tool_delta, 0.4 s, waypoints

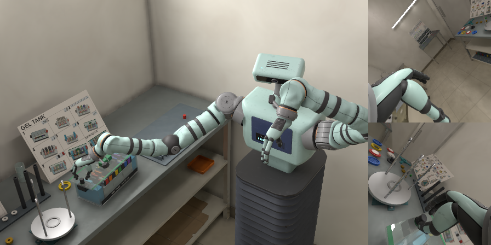R -482 1186 1465, -21 98 -1, -98 -21 -6, 27, tips 13 19 104, 18 58 105, 3 58 106. L 238 852 1143, 0 100 0, 62 0 78, 81, tips 13 10 103, 18 -89 104, 3 -90 105. Base. Camera 2203, -2 54 84, 100 4 0

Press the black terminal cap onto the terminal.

R498503482500500500499t500501500i500500500m500500500 L500500500500500500500
